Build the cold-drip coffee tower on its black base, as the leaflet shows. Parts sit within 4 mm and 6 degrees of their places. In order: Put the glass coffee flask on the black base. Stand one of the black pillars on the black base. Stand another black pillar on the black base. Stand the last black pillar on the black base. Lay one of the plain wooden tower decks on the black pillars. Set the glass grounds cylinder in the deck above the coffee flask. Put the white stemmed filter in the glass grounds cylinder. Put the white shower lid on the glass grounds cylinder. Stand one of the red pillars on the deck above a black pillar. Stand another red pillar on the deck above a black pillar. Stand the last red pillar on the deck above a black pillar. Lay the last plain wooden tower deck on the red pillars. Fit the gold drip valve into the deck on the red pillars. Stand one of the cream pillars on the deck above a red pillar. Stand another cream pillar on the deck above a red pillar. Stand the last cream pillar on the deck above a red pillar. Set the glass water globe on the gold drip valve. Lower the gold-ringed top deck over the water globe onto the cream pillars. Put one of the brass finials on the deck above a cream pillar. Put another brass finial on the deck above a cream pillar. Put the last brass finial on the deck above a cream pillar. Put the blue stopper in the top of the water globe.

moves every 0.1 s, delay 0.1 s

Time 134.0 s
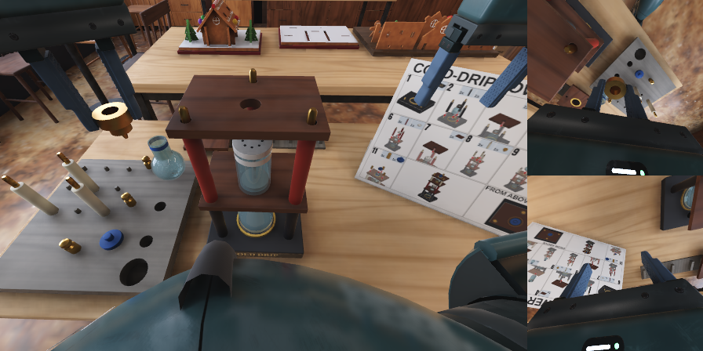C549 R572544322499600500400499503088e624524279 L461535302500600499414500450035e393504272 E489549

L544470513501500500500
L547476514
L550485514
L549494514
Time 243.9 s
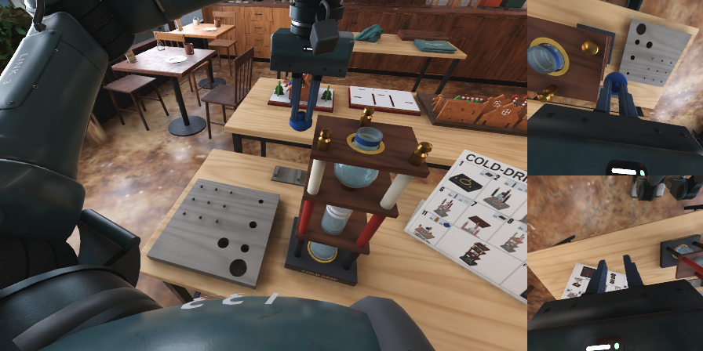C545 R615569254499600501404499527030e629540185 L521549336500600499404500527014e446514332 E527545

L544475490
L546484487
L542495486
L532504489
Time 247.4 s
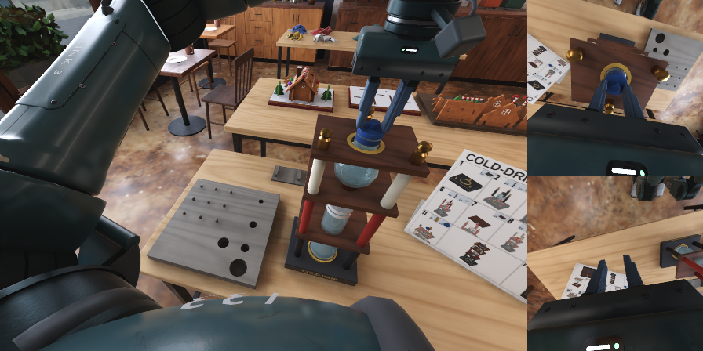C545 R615568254499600501404499527030e629540185 L546549325500600500404500527028e472509328 E527545

L498483501500500500532
L489477501
L477477503
L463485505e466493504
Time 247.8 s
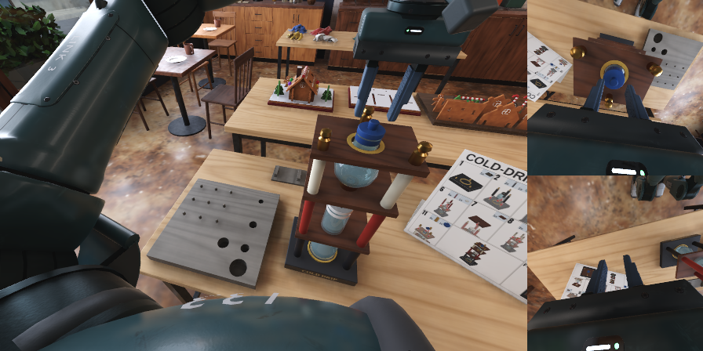C545 R615568254499600501404499527030e628540185 L544543325500600499404500527042e471507327 E527545

L453493507e454492503
L449499507e449494501
L449502507e450501500
L449505507e450507499
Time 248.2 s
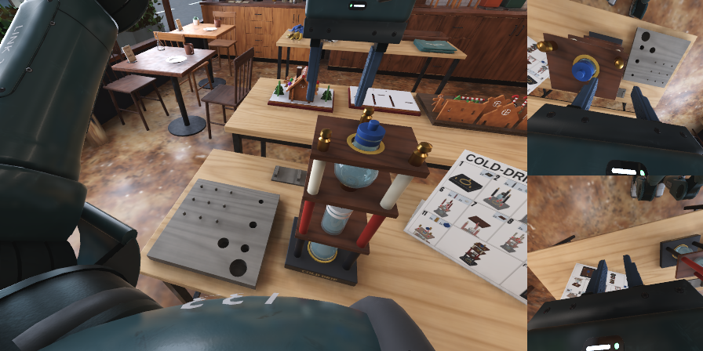C545 R615569254499600501404499527030e629540185 L526539328501600500404501527060e453504328 E527545

L449506507
L449506507
L449506507
L450507507
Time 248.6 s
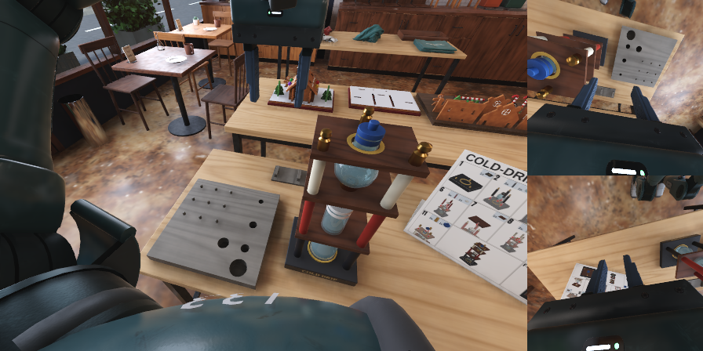C545 R615568254499600501404499527030e629540185 L504541331501600500404501527060e432508327 E527545

L450507507
L450507507
L449506507
L449505507e464517479
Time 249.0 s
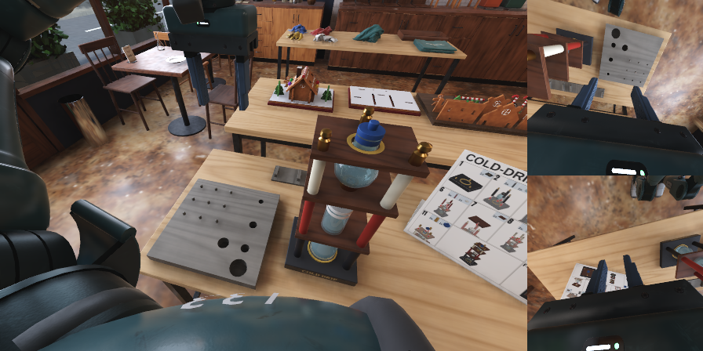C545 R615569254499600501404499527030e629540185 L482544334501600500404501527060e413517322 E527545

L452504507
L461502505
L472501504e483506485
L486501502e492499491
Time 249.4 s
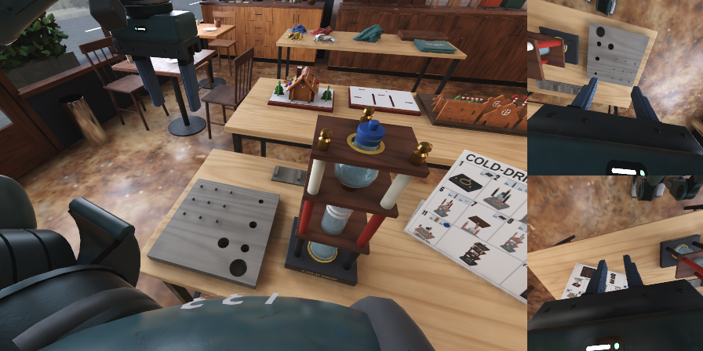C545 R615568254499600501404499527030e629540185 L462546337501600500404501527060e399525314 E527545

L496500501
hold
hold
hold
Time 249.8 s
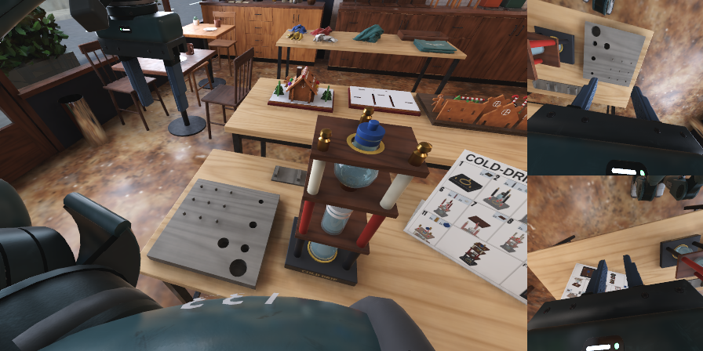C545 R615569254499600501404499527030e628540185 L458546338501600500404501527060e397525311 E527545

hold
hold
hold
hold
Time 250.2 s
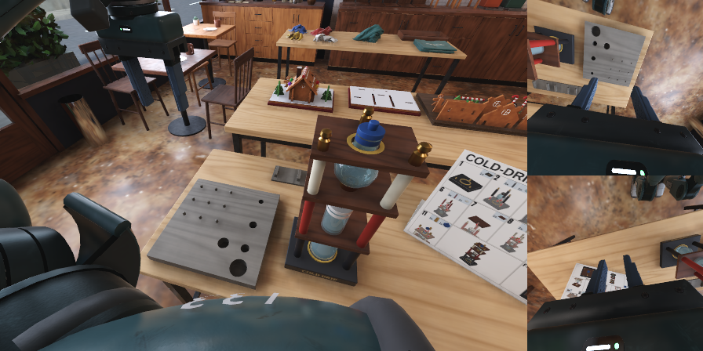C545 R615569254499600501404499527030e629540185 L458546338501600500404501527060e397525311 E527545

hold
hold
hold
hold
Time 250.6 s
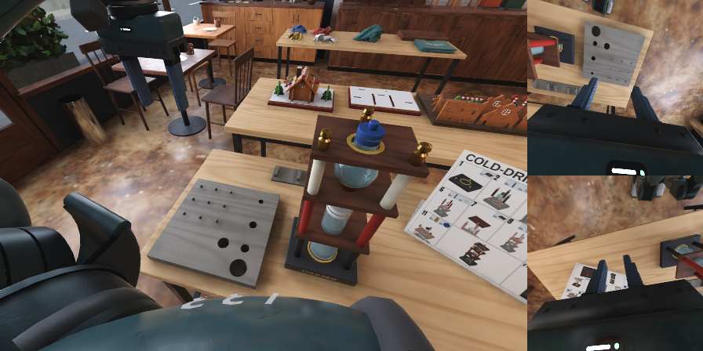C545 R615569254499600501404499527030e629540185 L458546338501600500404501527060e397525311 E527545

done
